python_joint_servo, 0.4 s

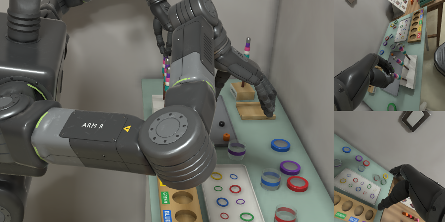R joints 111 35 -72 114 -106 101 -106, 471 -98 1055, 0 0 -100, 100 0 0, 96, tips 15 -12 123, 21 106 124, 4 106 125, -13 107 122, -28 104 102. L joints 130 98 -104 112 113 -78 -34, 365 406 961, 1 0 -100, -64 76 0, 6, tips 14 -35 124, 24 -56 125, 7 -56 126, -10 -42 59, -21 -41 53. Torso joints 205. Base. Camera 235 -1071 1584, 8 87 -48, 100 -7 4
right.servo_j([1.931, 0.612, -1.250, 1.989, -1.856, 1.769, -1.847])
right.gripper.move(0.096)
right.move_thumb(0.015, -0.012, 0.123)
right.move_index(0.021, 0.106, 0.124)
right.move_middle(0.004, 0.106, 0.125)
right.move_ring(-0.013, 0.107, 0.122)
right.move_little(-0.028, 0.104, 0.102)
left.servo_j([2.269, 1.716, -1.810, 1.963, 1.979, -1.353, -0.587])
left.gripper.move(0.006)
left.move_thumb(0.014, -0.035, 0.124)
left.move_index(0.024, -0.056, 0.125)
left.move_middle(0.007, -0.056, 0.126)
left.move_ring(-0.010, -0.042, 0.059)
left.move_little(-0.021, -0.041, 0.053)
torso.move(0.205)
base.move(0.000, 0.000, 0.000)

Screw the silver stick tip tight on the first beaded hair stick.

left.servo_j([2.267, 1.711, -1.811, 1.957, 1.985, -1.355, -0.596])
left.gripper.move(0.011)
left.move_thumb(0.015, -0.033, 0.124)
left.move_index(0.024, -0.057, 0.126)
left.move_middle(0.006, -0.059, 0.125)
left.move_ring(-0.010, -0.042, 0.058)
